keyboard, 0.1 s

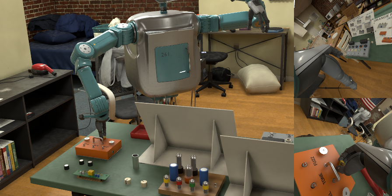R -255 747 1744, 0 100 0, -1 0 100, 18, tips 17 31 124, 24 62 125, 7 65 125. L 515 314 1960, 0 100 0, -41 0 91, 96, tips 15 12 123, 21 -106 124, 4 -106 125. Base. Camera 807, -2 31 95, 100 6 0

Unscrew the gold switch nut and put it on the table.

R> r2 x15
